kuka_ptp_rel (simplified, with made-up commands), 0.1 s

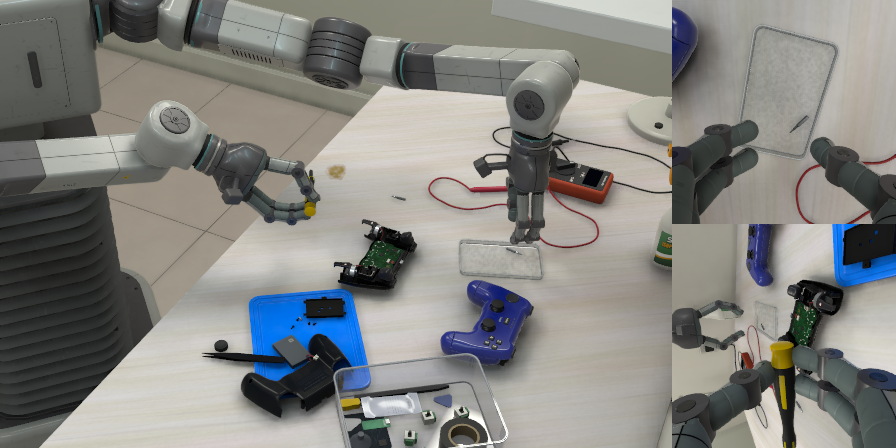R joints 104 -14 -106 88 27 -37 -109, 492 424 876, 34 80 -50, -15 -48 -86, 10, tips 0 -14 144, 12 13 146, -12 13 146. L joints 75 62 -18 40 -134 102 128, 594 743 824, 0 0 -100, -97 26 0, 39, tips 0 29 145, 12 -27 147, -12 -27 147. Torso joints 123. Camera 1587 58 1738, -74 28 -62, 35 94 1

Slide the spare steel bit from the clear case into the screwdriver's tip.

R: GRIP(0.0)
L: PTP_REL {A1 -0.09, A2 0.03, A3 -0.12, A4 -0.02, A5 0.18, A6 -0.14, A7 -1.47}
L: GRIP(38.7)
